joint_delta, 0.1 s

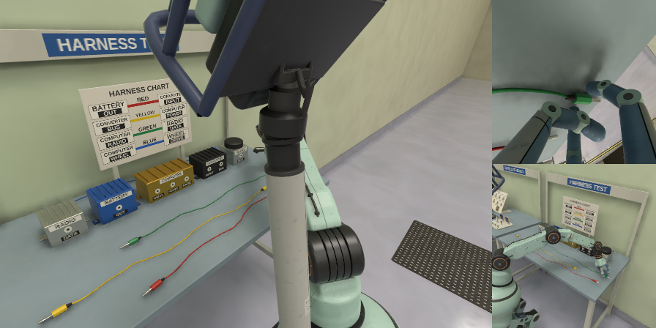R joints 38 51 53 -19 52 64, 505 -517 11, 0 -46 -89, -1 -89 46, 39, tips 0 28 102, 23 13 147, -23 13 147. Torso joints 177. Base. Camera -201 460 638, 61 -64 -46, -71 -70 2

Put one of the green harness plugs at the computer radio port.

R500499501500500500498t500500500i496497500m504497500 B500500500
